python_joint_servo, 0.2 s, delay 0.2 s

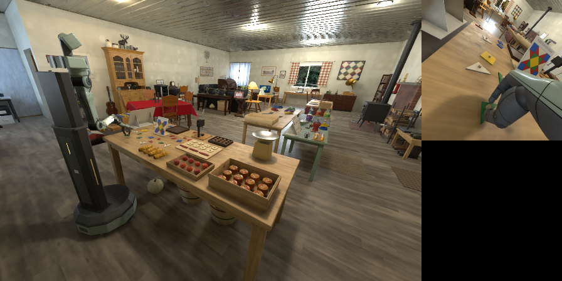R joints -20 -1 96 -32 -77 62, 535 63 27, 0 0 -100, 77 -64 -1, 9, tips 19 36 149, 21 76 150, 8 52 89, -13 48 79. Torso joints 759. Base. Camera -1034 -1468 756, 89 24 -38, 27 -96 3
arm.servo_j([-0.347, -0.021, 1.677, -0.560, -1.337, 1.090])
arm.gripper.move(0.009)
arm.move_thumb(0.019, 0.036, 0.149)
arm.move_index(0.021, 0.076, 0.150)
arm.move_middle(0.008, 0.052, 0.089)
arm.move_ring(-0.013, 0.048, 0.079)
torso.move(0.759)
base.move(0.000, 0.000, 0.000)

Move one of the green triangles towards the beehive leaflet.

arm.servo_j([-0.348, -0.020, 1.672, -0.562, -1.336, 1.092])
arm.gripper.move(0.000)
arm.move_thumb(0.019, 0.044, 0.149)
arm.move_index(0.021, 0.068, 0.150)
arm.move_ring(-0.013, 0.048, 0.080)
